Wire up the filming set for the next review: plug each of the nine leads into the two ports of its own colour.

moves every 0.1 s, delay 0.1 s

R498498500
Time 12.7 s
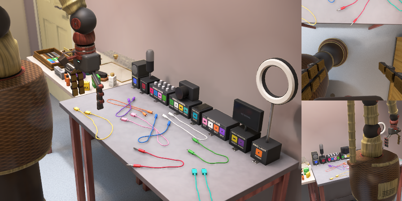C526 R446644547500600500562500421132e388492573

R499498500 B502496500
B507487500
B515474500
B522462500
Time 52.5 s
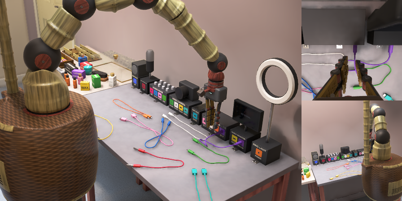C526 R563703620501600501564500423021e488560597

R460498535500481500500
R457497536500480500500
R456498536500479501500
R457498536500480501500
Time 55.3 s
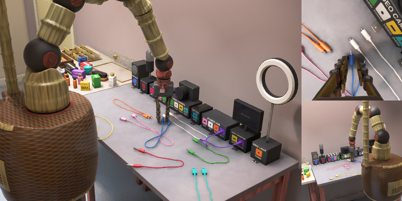C526 R512721662500600500600500495023e469562626

hold
hold
hold
R500501499500500500490
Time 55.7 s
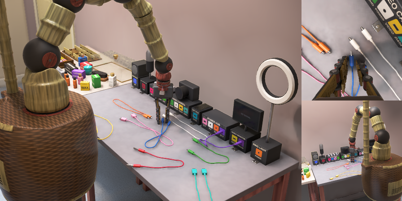C526 R512721662500600500600500495023e469563626

R500501499500500500490
R500501499500500500490
hold
hold
R500501498500500500481
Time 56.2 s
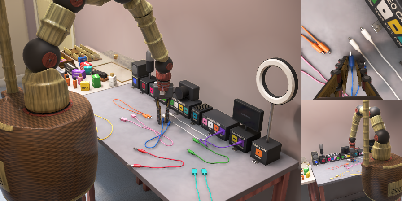C526 R512722662500600500600500495013e470563626

hold
hold
hold
hold
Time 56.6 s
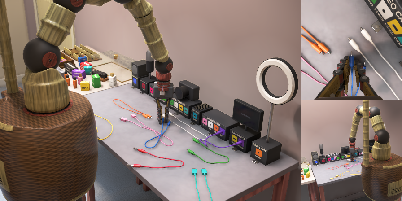C526 R512722662500600500600500495012e470563626

hold
hold
hold
hold
R499493498
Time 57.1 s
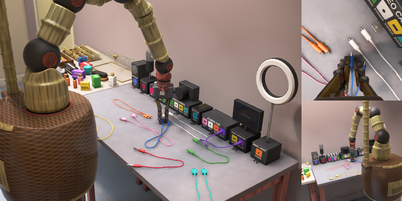C526 R512722662500600501600500495011e470563626

R498484499
R495469501500501500500
R489458503500503500500e483474493
R479458508500505500500e477474496
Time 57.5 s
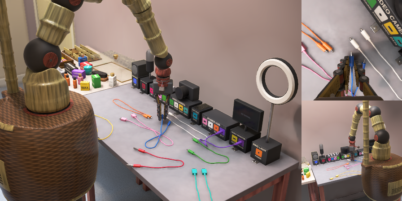C526 R510712663501600501600499493011e465555623

R468464513500507501500
R461472517500509501500
R457478519500510501500
R455485520500511501500
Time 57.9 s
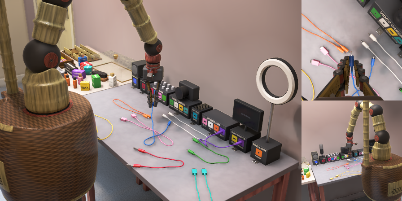C526 R498701668501600501599499484011e456547623

R455489520500511501500
R455493519500511501500
R455497519500511501500
R456498520501511500500
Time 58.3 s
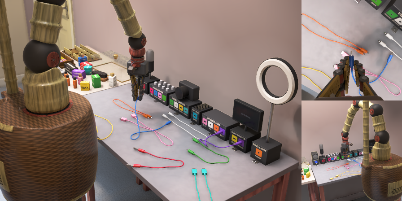C526 R478697677501600500594499467011e443542628

R456499520501510500500
R461498523501510501500
R467499527500511501500
R475501533500511501500
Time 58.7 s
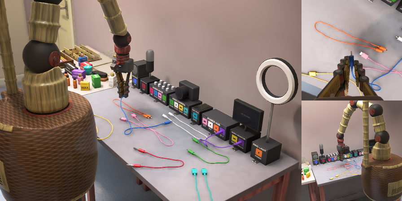C526 R462698687501600500588499453011e434542633

R481504538500511501500
R488507542501510501500
R494508546501510500500
R500510550501511500500
